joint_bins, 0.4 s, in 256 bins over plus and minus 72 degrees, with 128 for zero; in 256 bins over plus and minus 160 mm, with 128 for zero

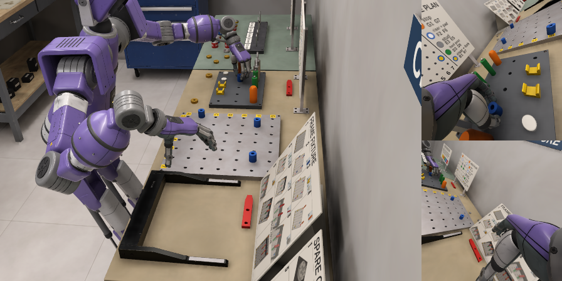R joints 19 59 36 114 90 -91 -20, 388 -383 243, 14 10 -98, 81 56 17, 96, tips 15 -12 123, 21 106 124, 4 106 125, -13 107 122. L joints 34 63 -4 62 95 -77 -72, 429 519 28, 0 0 -100, -71 71 0, 29, tips 15 -24 124, 24 -67 126, 6 -68 125, -10 -40 66. Torso joints 495. Base. Camera 626 -1335 924, -15 82 -55, 99 15 -6

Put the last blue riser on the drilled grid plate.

128 128 128 128 128 128 128 255 128 128 128 128 128 128 128 128 128 128 128 128 128 127 128 127 128 128 127 16 128 125 128 128 132 128 128 133 128 128 128 128 128 128 128 128
